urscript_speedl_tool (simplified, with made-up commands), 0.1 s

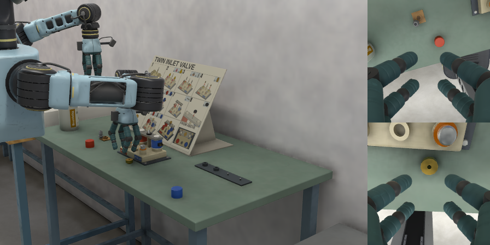R -199 519 1570, -6 100 -6, 68 0 -74, 35, tips 19 -26 131, 19 25 131, -19 26 131, -19 -26 131. L -333 321 1803, 0 100 0, 35 0 -94, 24, tips 19 20 131, 19 -20 131, -19 -19 131, -19 19 131. Base. Camera 1354, 0 27 96, 100 1 0

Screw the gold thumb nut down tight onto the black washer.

right: speedl(in_tool([-0.004, -0.005, 0.021, 0.05, -0.02, 0.10]), a=5)
right: rq_move(174)
right: set_thumb([0.000, 0.000, 0.000])
right: set_index([0.000, 0.000, 0.000])
right: set_middle([0.000, 0.000, 0.000])
right: set_ring([0.000, 0.000, 0.000])
left: speedl(in_tool([0.000, 0.000, 0.000, 0.00, 0.00, 0.00]), a=5)
left: rq_move(200)
left: set_thumb([0.000, 0.000, 0.000])
left: set_index([0.000, 0.000, 0.000])
left: set_middle([0.000, 0.000, 0.000])
left: set_ring([0.000, 0.000, 0.000])
set_base([0.000, 0.000, 0.00])
